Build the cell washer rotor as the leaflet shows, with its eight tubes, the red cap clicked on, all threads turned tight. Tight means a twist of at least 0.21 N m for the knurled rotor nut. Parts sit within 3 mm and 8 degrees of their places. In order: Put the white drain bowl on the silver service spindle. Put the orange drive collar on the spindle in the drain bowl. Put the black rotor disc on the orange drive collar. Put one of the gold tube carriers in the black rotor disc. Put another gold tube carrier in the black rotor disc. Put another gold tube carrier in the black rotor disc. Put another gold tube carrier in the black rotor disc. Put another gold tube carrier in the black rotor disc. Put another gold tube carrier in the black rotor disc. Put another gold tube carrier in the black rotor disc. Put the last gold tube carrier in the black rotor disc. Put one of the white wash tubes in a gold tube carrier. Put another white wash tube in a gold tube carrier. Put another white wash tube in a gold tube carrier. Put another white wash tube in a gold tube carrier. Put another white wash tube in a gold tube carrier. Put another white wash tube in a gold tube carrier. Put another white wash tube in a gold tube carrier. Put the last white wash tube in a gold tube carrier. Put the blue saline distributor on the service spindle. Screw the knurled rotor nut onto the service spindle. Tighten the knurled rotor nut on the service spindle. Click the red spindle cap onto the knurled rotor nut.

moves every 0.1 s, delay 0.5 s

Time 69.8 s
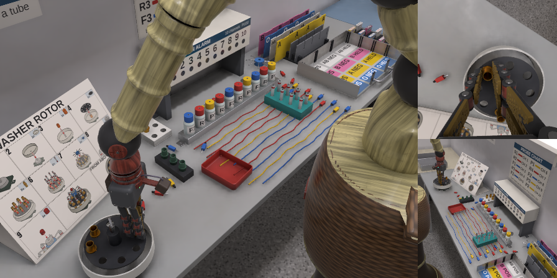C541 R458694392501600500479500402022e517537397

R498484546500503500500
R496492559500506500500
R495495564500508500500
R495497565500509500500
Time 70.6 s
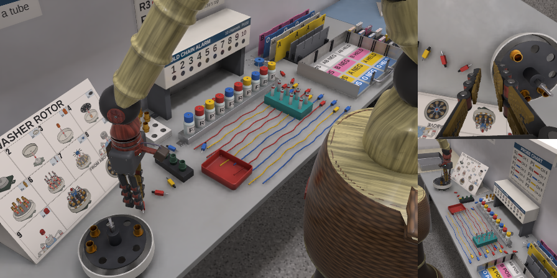C541 R456685411501600499473500404023e520532406

R495502565501512500500
R496503564501512500500
R496504563501511500500
R496504561502510500500
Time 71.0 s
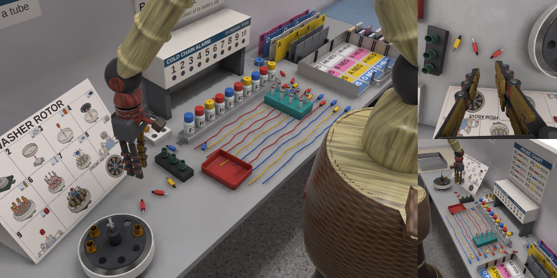C541 R453685438501600499459499409029e519535421

R497505559501509500500
R496505558501508501500
R496507557501507501500
R497510551501505500500
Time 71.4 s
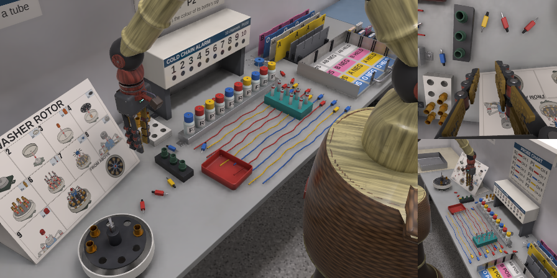C541 R450687464501600499445499417029e518541436

R497513540501503500500
R499513523
R500510508
R501504499
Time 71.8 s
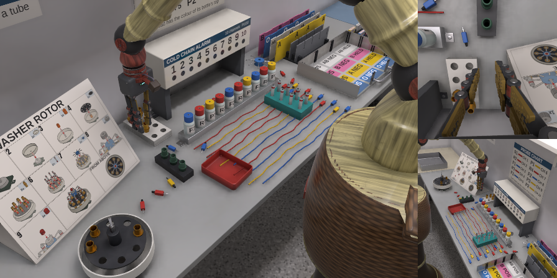C541 R449689486501600499436500423029e518549450

hold
R500498498
Re495504502
hold
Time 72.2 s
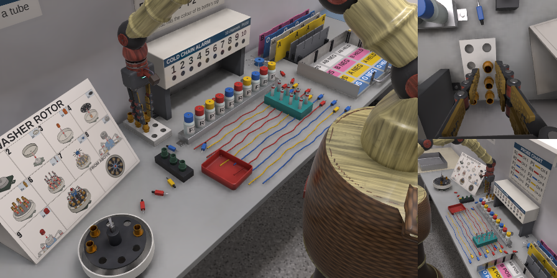C541 R447695504502600498432500427029e517560459

hold
R501506499
R501512499
R501517498
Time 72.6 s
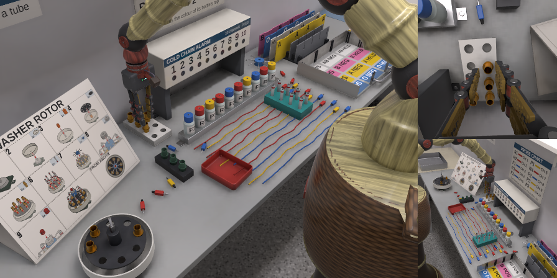C541 R447696503501600499432500427029e517561459

R500514499501500501479
R501509499
hold
R501497499500500500500
